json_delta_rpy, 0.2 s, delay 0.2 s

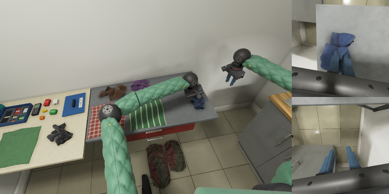R 718 -567 892, -1 0 -100, 100 9 -1, 31. L 695 -313 830, -8 -33 -94, 22 91 -34, 9. Base. Camera 145 148 1645, 64 -13 -75, -28 -96 -7

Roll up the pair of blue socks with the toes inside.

{"left": {"position": {"x": 0.9, "y": 3.5, "z": 17.6}, "rotation": {"roll": 2.5, "pitch": -0.7, "yaw": 0.9}, "grip": 0.05}}
